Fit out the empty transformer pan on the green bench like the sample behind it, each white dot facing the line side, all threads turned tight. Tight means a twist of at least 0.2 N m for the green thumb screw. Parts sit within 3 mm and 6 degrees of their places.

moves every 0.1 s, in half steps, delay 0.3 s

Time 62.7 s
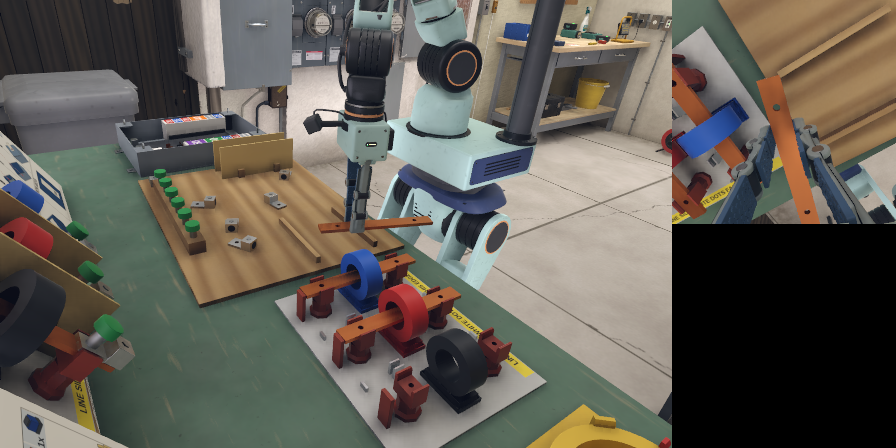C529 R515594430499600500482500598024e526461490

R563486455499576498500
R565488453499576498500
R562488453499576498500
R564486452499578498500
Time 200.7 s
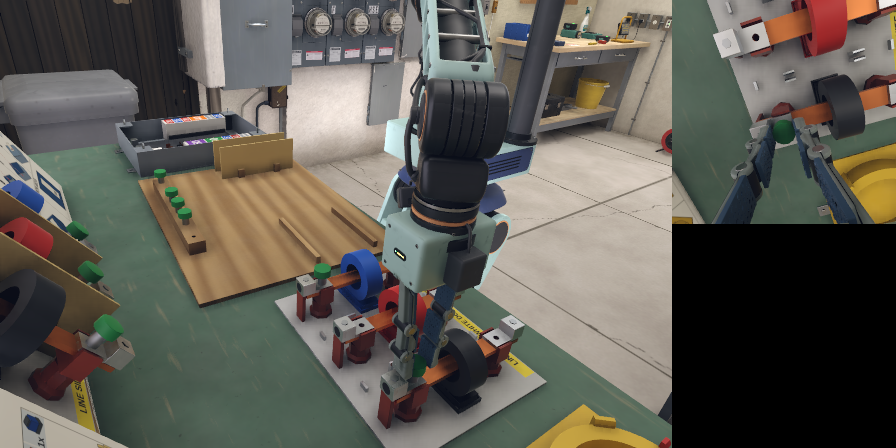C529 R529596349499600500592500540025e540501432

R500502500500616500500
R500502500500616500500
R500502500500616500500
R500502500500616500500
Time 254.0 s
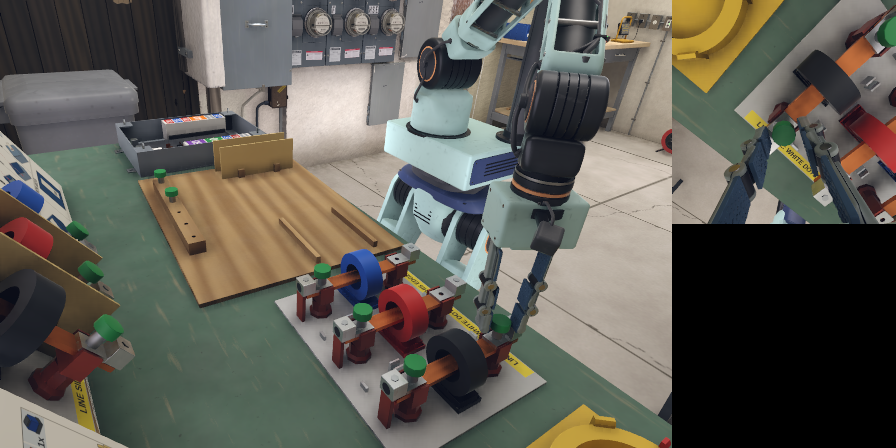C529 R561596368499600500400499497035e583483442

R500500500500390500500
R500500500500384500500
R500498500500386500500
R500500500500384500500
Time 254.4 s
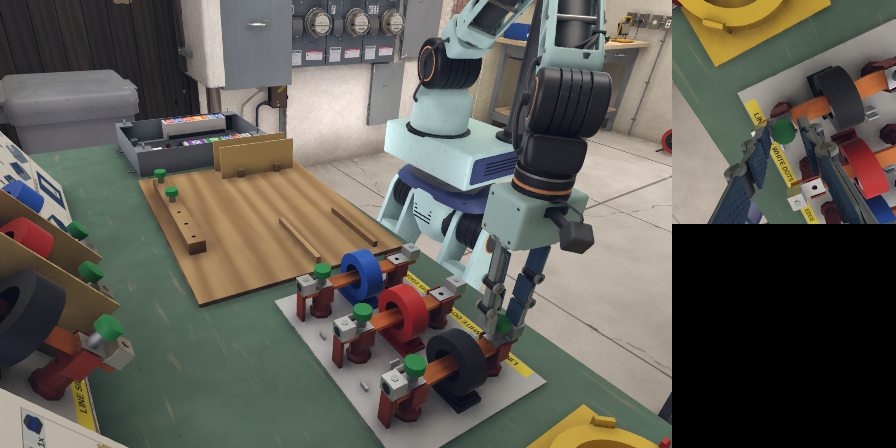C529 R560595368499600501411499454035e579481442

R500500500500382500500
R500500500502384499500
R500500500502384499500
R500500500499386498500
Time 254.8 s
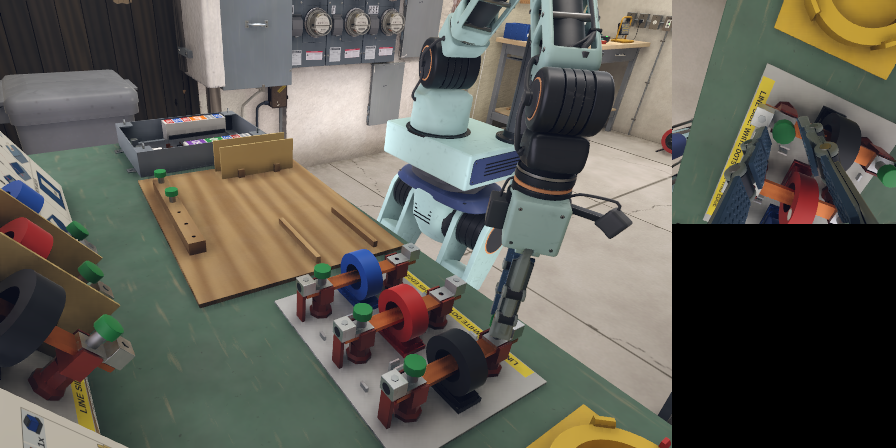C529 R560595368499600500478500402035e572480443

R500500500499384498500
R500500500500382500500
R500502500500384500500
R500500500500384500500
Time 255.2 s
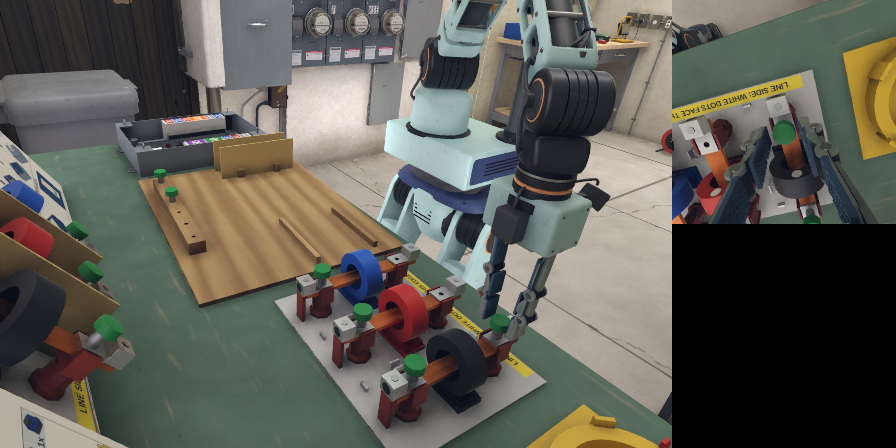C529 R561595368499600500560501420035e564479443

R498500501500384500500
R500500500500384500500
R500500500502384499500
R500500500500384500500
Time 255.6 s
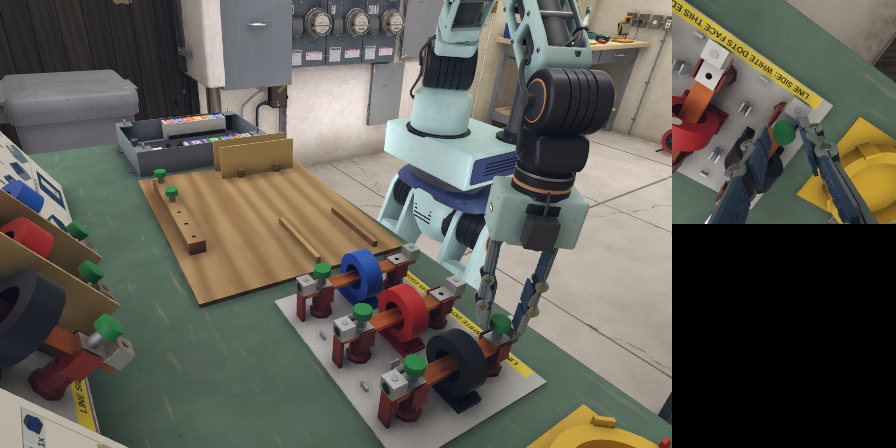C529 R560595368499600500600501495035e557479443

R500500500500384500500e474508500
R500500500500384500500
R500500500500384500500
R500500500500384500500
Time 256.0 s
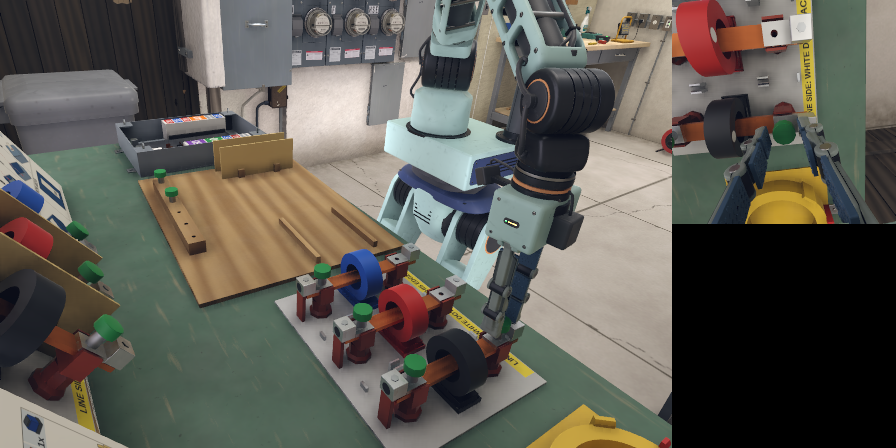C529 R560595368500600500569500573035e549481443

R500502500500384500500
R500502500500384500500
R500500500500384500500
R500500500500384500500
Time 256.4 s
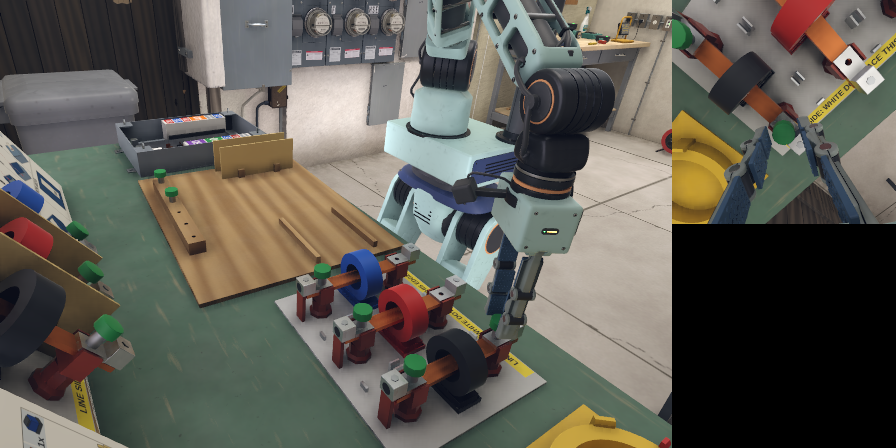C529 R560595368499600500489499599035e543483443

R500500500500384500500
R500500500500384500500
R500500500500388500500
R500500500500412500500
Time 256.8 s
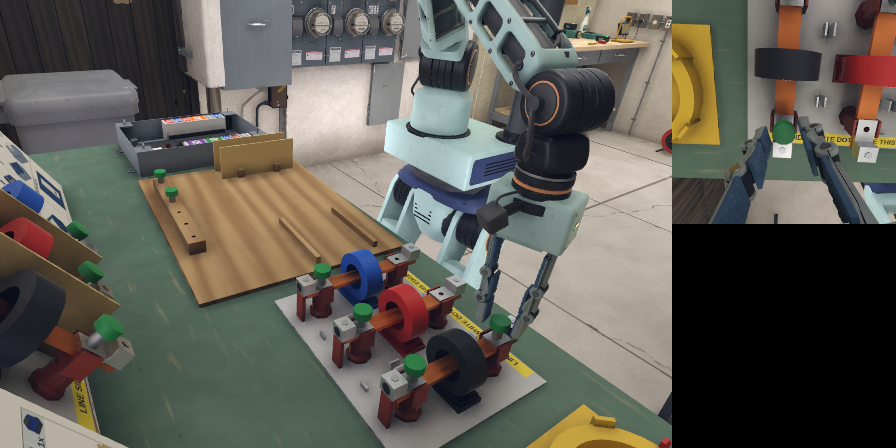C529 R561596368499600500417499556035e536487443

R500500500500442500464
R500500500500472500500
hold
hold
